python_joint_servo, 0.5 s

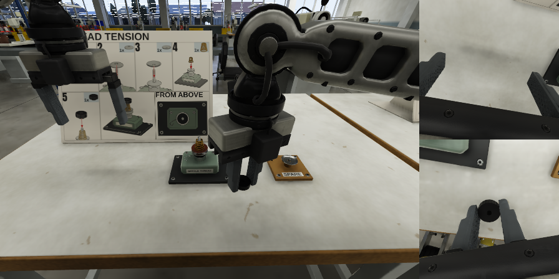R joints 106 16 -83 105 -73 97 -124, 346 0 55, 1 1 -100, 56 -83 0, 27. L joints 146 58 -124 102 119 -99 50, 391 305 124, 0 0 -100, 21 -98 0, 110. Torso joints 236. Base. Head 11 33. Camera 127 16 279, 82 16 -55, 19 -98 0
right.servo_j([1.847, 0.282, -1.444, 1.829, -1.266, 1.690, -2.157])
right.gripper.move(0.027)
left.servo_j([2.540, 1.008, -2.166, 1.780, 2.081, -1.734, 0.871])
left.gripper.move(0.110)
torso.move(0.236)
base.move(0.000, 0.000, 0.000)
head.move(0.189, 0.584)

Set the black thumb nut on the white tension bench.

right.servo_j([1.789, 0.304, -1.510, 1.897, -1.336, 1.619, -2.136])
right.gripper.move(0.042)
left.servo_j([2.539, 1.009, -2.167, 1.781, 2.080, -1.733, 0.872])
